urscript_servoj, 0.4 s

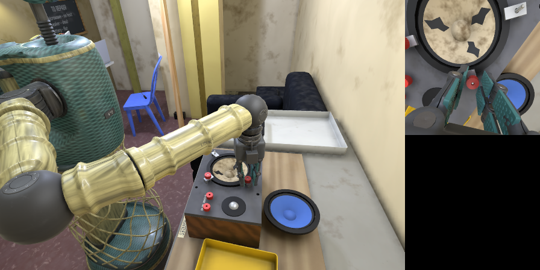R joints 93 39 88 96 -88 -90 -52, 791 -139 1035, 0 0 -100, 95 32 0, 27. Torso joints 701. Base. Camera 854 -664 1551, -30 78 -56, 95 31 -8
servoj([1.6201, 0.6787, 1.5365, 1.6719, -1.5380, -1.5665, -0.9086])
rq_move(194)
set_torso([0.701])
set_base([0.000, 0.000, 0.0000])

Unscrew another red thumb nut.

servoj([1.6231, 0.6785, 1.5288, 1.6710, -1.5320, -1.5599, -0.0928])
set_torso([0.703])
